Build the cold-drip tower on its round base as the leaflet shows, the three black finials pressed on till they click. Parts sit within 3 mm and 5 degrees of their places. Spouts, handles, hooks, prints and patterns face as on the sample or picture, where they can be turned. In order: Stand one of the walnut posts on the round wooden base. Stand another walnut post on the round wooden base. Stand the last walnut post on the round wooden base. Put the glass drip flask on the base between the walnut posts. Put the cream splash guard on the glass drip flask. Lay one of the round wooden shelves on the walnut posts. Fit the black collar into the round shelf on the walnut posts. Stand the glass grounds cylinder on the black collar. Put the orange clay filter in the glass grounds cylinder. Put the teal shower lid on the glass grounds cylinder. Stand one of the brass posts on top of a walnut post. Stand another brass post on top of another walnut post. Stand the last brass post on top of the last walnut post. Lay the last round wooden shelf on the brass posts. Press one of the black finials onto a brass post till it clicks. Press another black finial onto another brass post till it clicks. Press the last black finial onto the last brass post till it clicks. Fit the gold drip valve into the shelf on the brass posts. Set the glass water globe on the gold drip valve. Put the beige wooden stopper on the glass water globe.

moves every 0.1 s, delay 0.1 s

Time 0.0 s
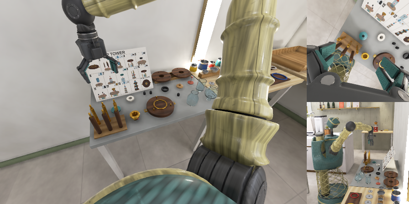C543 R444565366499600500577500564112e562484361

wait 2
Re499498501
Re499495502
R500501499e498492503
Re498490503
Re497488504
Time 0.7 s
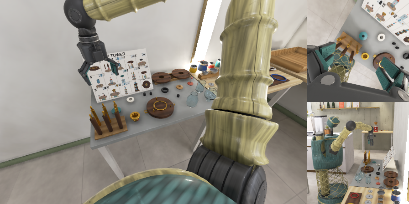C543 R444568366499600500577501564112e561486362

Re497487505
Re496486505
Re496485505
Re496484505
Re495484505
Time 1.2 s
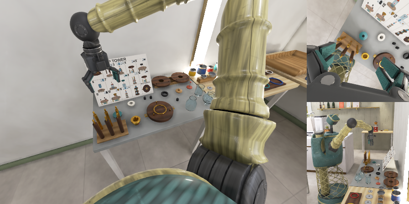C543 R444578366499600500577501564112e560488364

Re495484505
Re495484505
Re495485506
Re495486505
R500499499e496488504
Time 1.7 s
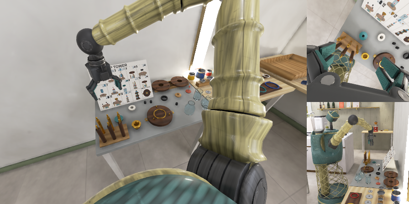C543 R444589366499600500577500564112e557491367

Re497490503
Re498492502
R500499500
hold
hold
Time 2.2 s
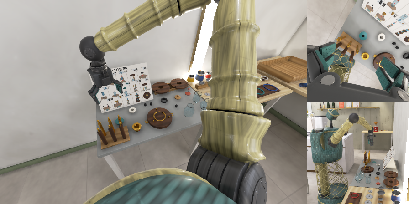C543 R444594366499600500577500564112e555491368

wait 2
B500500499
B500500491
B500500477
R501499500 B500500461
R502499500 B500500448
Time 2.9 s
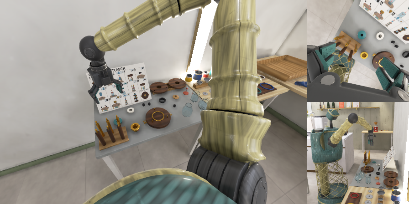C543 R444594366499600500577500564112e556491368

B500500437
R501500500 B500500431
B500500428
B500500429
R500499499 B500500433
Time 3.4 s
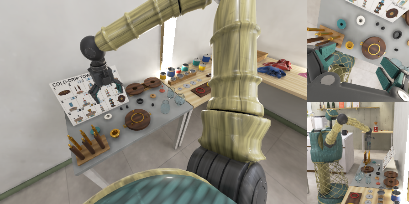C543 R444594366499600500577501564112e556491368

B500500442
B500500453
R498500499 B500500467
B500500483
R498500499
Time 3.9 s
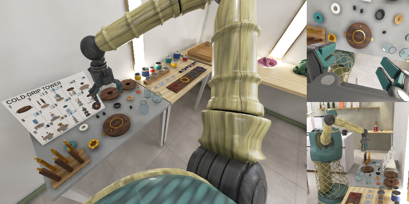C543 R444594366499600500577501564112e556491368

R497500499
hold
hold
R499500499500500500496
R496501494
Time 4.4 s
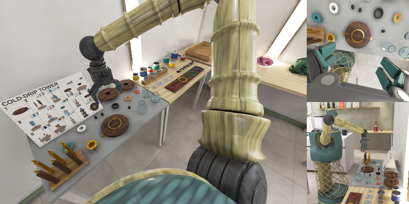C543 R444594366499600500577501564112e555491368

R492503488500499500486
R485506477
R478509467500498500485e469493497
R472511460500497500500e461493496
R470513457500497500483e456492493
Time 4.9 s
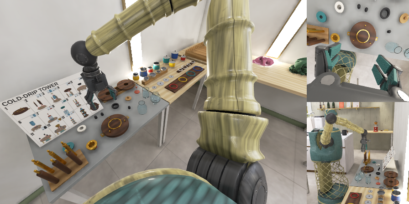C543 R437596356499600500575501566086e546488367

R470513456500497500500e454492490
R470512455500497501483e453493489
R470513455500497501500e452495488
R470513455499497501484e452496486
R470514455499497500500e451499484
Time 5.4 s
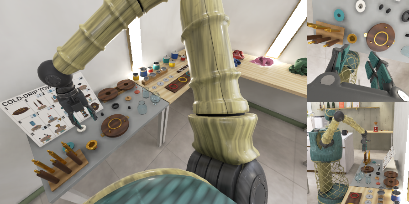C543 R421603333499600501572500570056e520484361

R470513456500498500488e452500483
R472516460500498501500
R477518466499498501500
R485517478499498501500
R493513491
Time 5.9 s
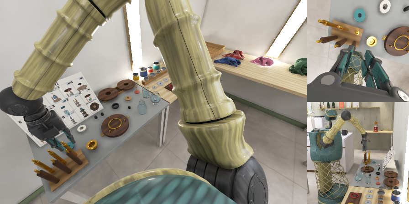C543 R407612311500600500569500573032e495484352

R498507498
R500502500
hold
hold
R500505500e498504503
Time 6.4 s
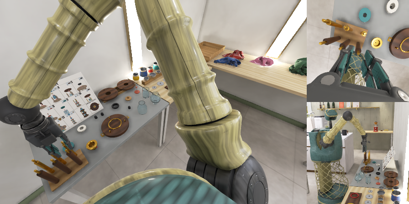C543 R405616308499600500568501573032e491485350

R500512500e494506503
R500521501e488508501
R500528501e483509499
R501531501e481511499
R500529501501501500500e482511499
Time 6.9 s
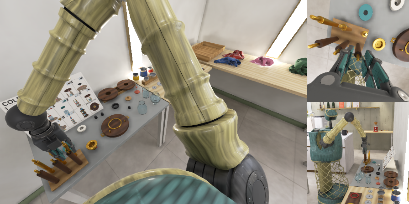C543 R405624309499600500568501573032e486488351

R500522500e486509498
R500514500500500500468e491505498
R500505500e496502499
R500502499e498501500
hold
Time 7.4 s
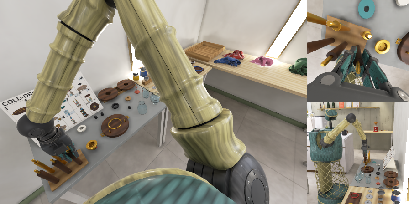C543 R405634309499600500568500573018e480492350

hold
hold
R500500500
R500494500
R500487501
R503477503
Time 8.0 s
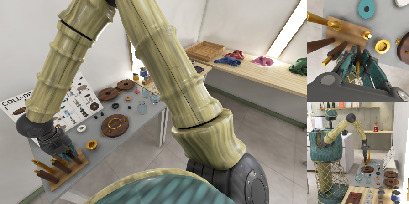C543 R405633309499600500568500573018e480492350

R507472509e525489506
R516476521e534492514
R524485534e540497520
R529492542e544500522
R531495543e545503522
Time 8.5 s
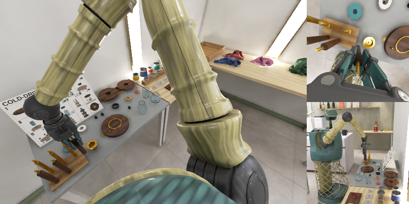C543 R413622320499600500568501573018e495488356

R532497544e546504520
R532497544e546505518
R532498544e546506517
R533498545e547507515
R533498545e547509513
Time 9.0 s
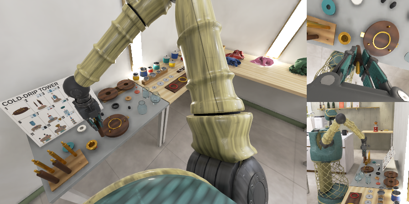C543 R430620344499600500568501573018e521490367

R532497545e546510511
R532498545e544511510
R531500544e542512509
R528506539e534513508
R523511533e524513507
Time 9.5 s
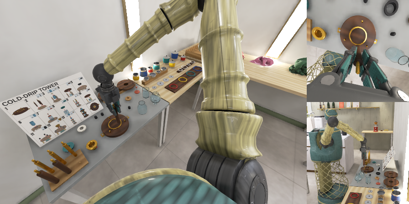C543 R447620368499600500568501573018e547497374

R514514521e511510505
R505513508e500506504
R500507501
hold
R500500499
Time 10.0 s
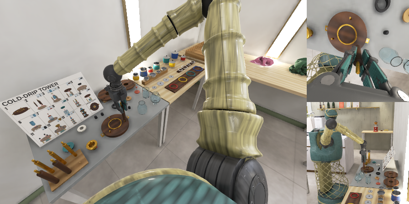C543 R453626376499600500568500573018e553501377

hold
R499500500
R498501499
R498502499
R499504499
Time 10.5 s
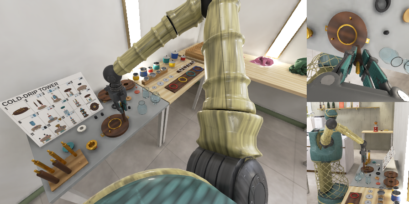C543 R452626375499600501568500573018e552501377

R499505500
R500506500
R500505500
R500506499
R500508500
